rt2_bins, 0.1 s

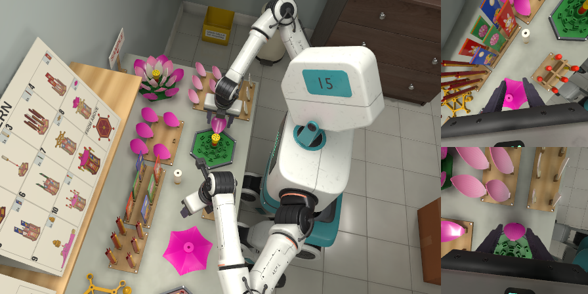R 358 -141 54, 1 -14 -99, -100 -9 0, 66. L 346 260 148, 24 0 -97, -63 -76 -16, 46. Base. Camera 286 651 1265, 3 -49 -87, -96 -27 12

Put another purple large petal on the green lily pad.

0 128 128 133 128 128 128 109 128 128 128 128 128 128 163 128 128 128
